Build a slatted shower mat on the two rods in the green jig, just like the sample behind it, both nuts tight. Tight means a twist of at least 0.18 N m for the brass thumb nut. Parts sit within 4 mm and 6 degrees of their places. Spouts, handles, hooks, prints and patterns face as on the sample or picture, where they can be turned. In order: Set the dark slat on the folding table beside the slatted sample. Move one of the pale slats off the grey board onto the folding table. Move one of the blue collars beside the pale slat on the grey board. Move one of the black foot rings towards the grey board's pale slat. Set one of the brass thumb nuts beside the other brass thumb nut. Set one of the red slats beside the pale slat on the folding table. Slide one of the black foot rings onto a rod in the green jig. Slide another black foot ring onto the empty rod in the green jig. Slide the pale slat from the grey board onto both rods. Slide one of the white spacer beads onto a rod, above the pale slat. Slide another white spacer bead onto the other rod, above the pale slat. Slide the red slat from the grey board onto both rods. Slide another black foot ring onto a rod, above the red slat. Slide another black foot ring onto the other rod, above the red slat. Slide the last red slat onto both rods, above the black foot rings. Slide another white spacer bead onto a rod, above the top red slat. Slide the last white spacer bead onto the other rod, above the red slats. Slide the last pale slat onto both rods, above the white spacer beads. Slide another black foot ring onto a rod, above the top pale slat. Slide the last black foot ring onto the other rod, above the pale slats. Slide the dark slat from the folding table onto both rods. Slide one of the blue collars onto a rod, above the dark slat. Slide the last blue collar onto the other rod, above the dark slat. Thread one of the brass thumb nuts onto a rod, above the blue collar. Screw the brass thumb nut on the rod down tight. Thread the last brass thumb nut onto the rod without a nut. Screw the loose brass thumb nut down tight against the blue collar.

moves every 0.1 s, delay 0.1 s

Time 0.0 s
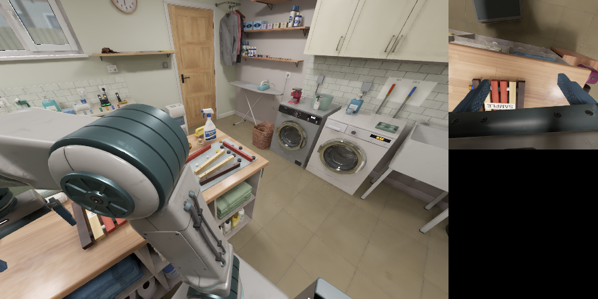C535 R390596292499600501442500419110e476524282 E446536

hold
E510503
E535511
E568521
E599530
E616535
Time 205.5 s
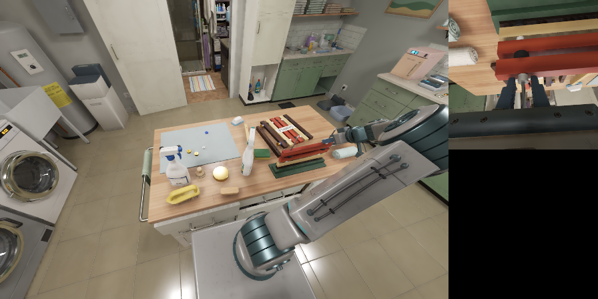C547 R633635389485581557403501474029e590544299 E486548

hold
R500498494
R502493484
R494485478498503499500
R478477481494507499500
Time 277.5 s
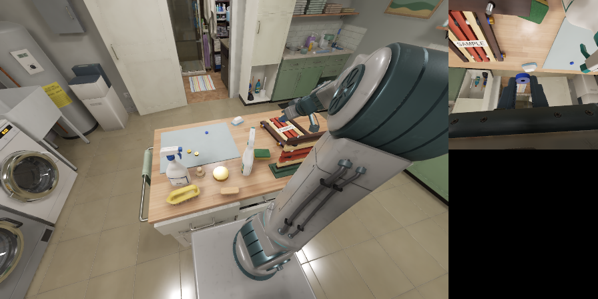C547 R571603393483580558408508462021e545520287 E486548

R558500497501510499500
R558500497501511499500
R558500497501511499500
R558500496500511499500e525509502
R558500496500511500500
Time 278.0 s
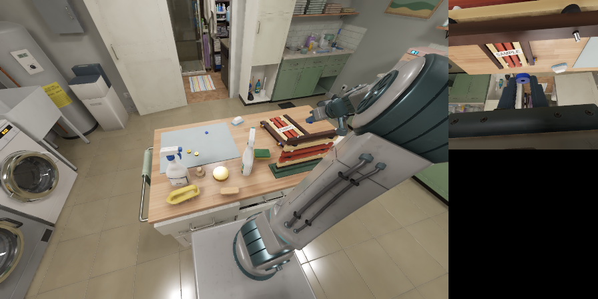C547 R602603391495579561402509480021e557523289 E486548

R557501496501511500500
R554503497501510499500
R548506497501509499500
R532511498500506499500
R516513499500504499500
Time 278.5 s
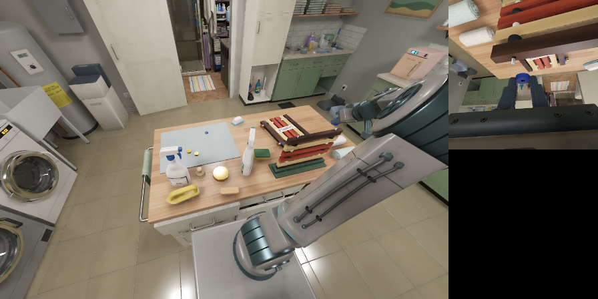C547 R630605389506579562400510498021e570529291 E486548

R505509500
hold
hold
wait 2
R500502500
R500504499
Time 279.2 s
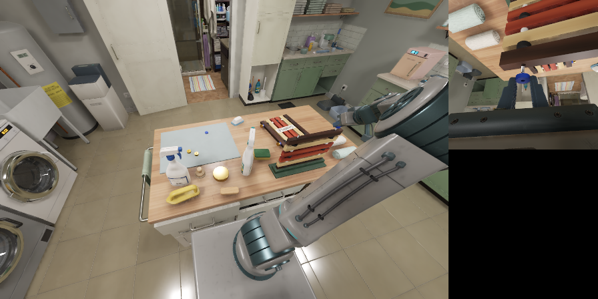C547 R633608389508579561401510500021e573531292 E486548

R500505499
R499505500
R499505500
R499505500
R499505500
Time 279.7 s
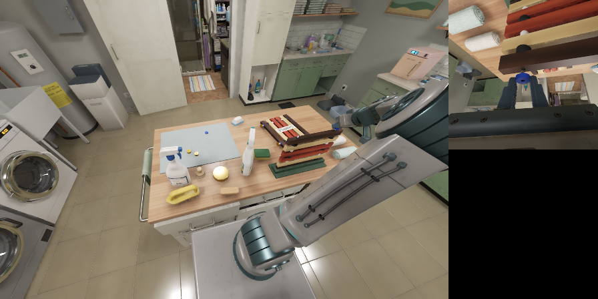C547 R633610389509578561401510500021e574531292 E486548

R499505500
R499505500
R499505500500500502500
R499504500499500506500
R500503500497499509500
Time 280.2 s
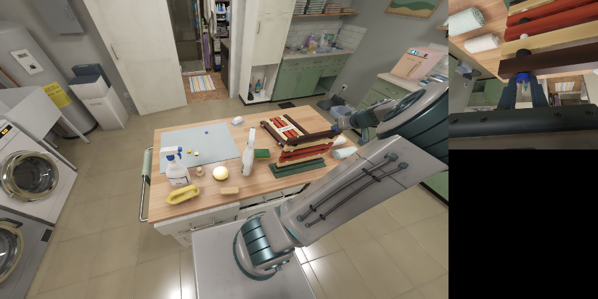C547 R633613389508578562400510501021e575532293 E486548

R500501500498499507500
hold
hold
hold
R500500500500500500513
